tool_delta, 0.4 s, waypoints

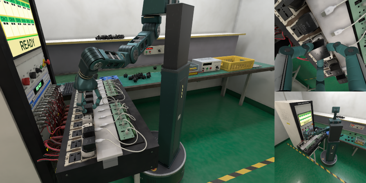R -232 334 578, -7 100 -1, 74 5 -67, 36, tips 0 -27 152, 22 12 151, -24 14 152. Base. Camera 540, -1 41 91, 100 2 0

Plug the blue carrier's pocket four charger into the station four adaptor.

R501498505500500500485t499530484i471483482m534474474 B500500500
